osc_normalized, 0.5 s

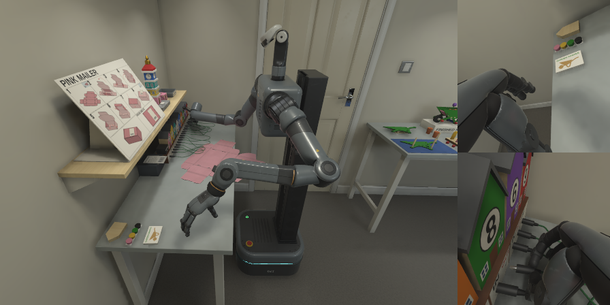R 591 -557 26, 39 -2 -92, -19 -98 -5, 0, tips 16 34 108, 25 54 110, 6 45 63, -14 43 56. L 386 525 119, -1 1 -100, -88 -47 0, 96, tips 17 13 122, 29 -106 123, 6 -107 125, -18 -107 121. Base. Camera 278 1092 743, 0 -86 -51, -100 -1 0

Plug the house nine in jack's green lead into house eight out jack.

[-0.014, -0.005, -0.003, 0.007, -0.002, -0.014, 0.99, 0.000, 0.000, 0.000, 0.000, 0.000, 0.000, 0.000, 0.000, 0.000, 0.000, 0.000, 0.000, 0.009, -0.001, 0.004, 0.000, 0.000, 0.000, -1.00, 0.000, 0.000, 0.000, 0.000, 0.000, 0.000, 0.000, 0.000, 0.000, 0.000, 0.000, 0.000, 0.000, 0.000, 0.000]
